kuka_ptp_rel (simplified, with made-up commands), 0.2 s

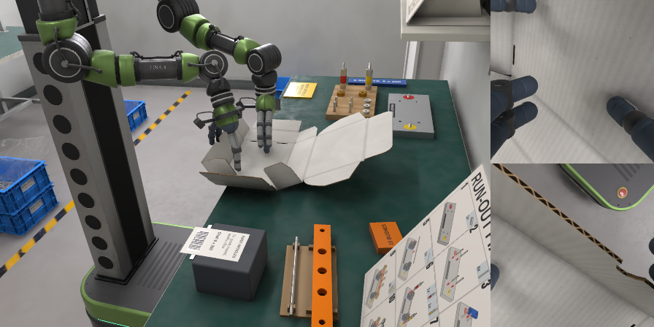R joints -29 -9 93 -30 -77 -102, 380 -90 839, -12 11 -99, -71 68 16, 121, tips 0 -69 145, 12 68 147, -12 70 146. L joints -23 7 73 2 -79 -55, 480 -36 842, 14 -65 -74, -15 73 -67, 55, tips 0 37 146, 12 -35 147, -12 -35 147. Torso joints 776. Base. Camera 780 -1059 1417, -29 81 -51, 95 30 -7

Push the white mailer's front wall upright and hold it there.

R: PTP_REL {A1 4.42, A2 3.11, A3 -2.10, A4 5.35, A5 -0.62, A6 -5.35}
R: GRIP(119.6)
L: GRIP(80.3)
